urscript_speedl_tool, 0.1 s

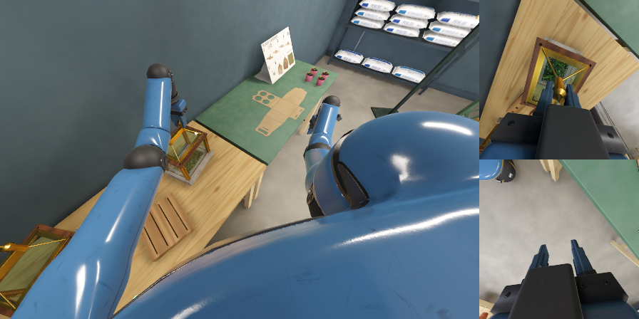R 420 712 616, 0 100 0, -28 0 96, 46. L -269 532 534, 0 100 0, 97 0 -24, 26. Base. Camera 816, 0 84 54, 100 0 0

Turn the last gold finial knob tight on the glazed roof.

speedl(in_tool([0.000, 0.000, 0.000, 0.00, 0.00, 0.00]), a=5) # right
rq_move(129) # right
speedl(in_tool([0.000, 0.000, 0.000, -0.01, 0.00, 2.16]), a=5) # left
rq_move(255) # left
set_base([0.000, 0.000, 0.00])
